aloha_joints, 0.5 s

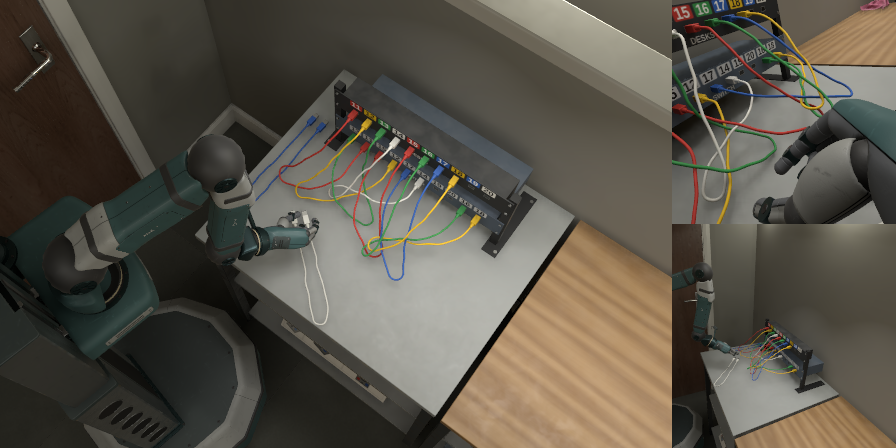R joints 18 57 137 -73 65, 509 -104 887, 70 35 -62, 44 -90 -1, 15, tips 15 25 124, 15 68 125, 6 43 74. Torso joints 722. Base. Camera 129 -672 2480, 25 30 -92, 75 -66 -1
[0.307, 0.994, 2.385, -1.283, 1.138, 0.16, 0.015, 0.025, 0.124, 0.015, 0.068, 0.125, 0.006, 0.043, 0.074, 0.722, 0.000, 0.000, 0.000]

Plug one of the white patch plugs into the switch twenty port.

[0.276, 1.171, 2.322, -1.411, 1.121, 0.16, 0.015, 0.025, 0.124, 0.015, 0.068, 0.125, 0.006, 0.043, 0.074, 0.722, 0.000, 0.000, 0.000]
